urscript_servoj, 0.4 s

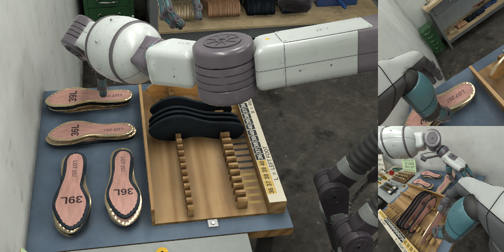R joints 30 46 12 116 95 -89 22, 539 -304 205, -36 65 -67, 92 38 -13, 37, tips 21 29 153, 30 86 155, 6 87 154. L joints 108 8 -104 61 125 -48 -55, 794 -205 79, -1 -4 -100, 4 100 -4, 75, tips 21 -10 153, 29 -105 155, 5 -106 155. Torso joints 479. Base. Camera 712 1062 993, -10 -75 -66, -99 12 1
servoj([0.5281, 0.8010, 0.2029, 2.0184, 1.6569, -1.5515, 0.3857]) # right
rq_move(177) # right
set_thumb([0.021, 0.029, 0.153]) # right
set_index([0.030, 0.086, 0.155]) # right
set_middle([0.006, 0.087, 0.154]) # right
servoj([1.8901, 0.1318, -1.8069, 1.0579, 2.1887, -0.8403, -0.9593]) # left
rq_move(95) # left
set_thumb([0.021, -0.010, 0.153]) # left
set_index([0.029, -0.105, 0.155]) # left
set_middle([0.005, -0.106, 0.155]) # left
set_torso([0.479])
set_base([0.000, 0.000, 0.0000])

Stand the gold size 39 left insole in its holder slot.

servoj([0.5791, 0.7776, 0.1979, 1.9631, 1.7021, -1.5709, 0.0591]) # right
rq_move(176) # right
set_thumb([0.022, 0.029, 0.153]) # right
set_index([0.030, 0.086, 0.154]) # right
servoj([1.8681, 0.1285, -1.8073, 1.0513, 2.1655, -0.8205, -0.9643]) # left
rq_move(94) # left
set_middle([0.006, -0.105, 0.155]) # left
set_base([0.000, 0.000, 0.0005])
